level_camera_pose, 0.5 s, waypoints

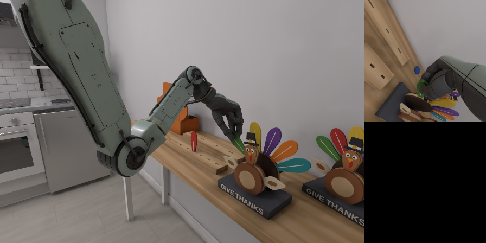R 189 259 698, 32 86 -40, 79 0 62, 2, tips 20 46 148, 31 67 150, 9 66 150, -13 51 67. Base. Camera 429, 0 28 96, 100 0 0
R547565425532586460579500562002t500500500i500500500m500500500r500500500 B500500500

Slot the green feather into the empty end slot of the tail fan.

R548566424533586460578499562000t501500500i500499500m500499500
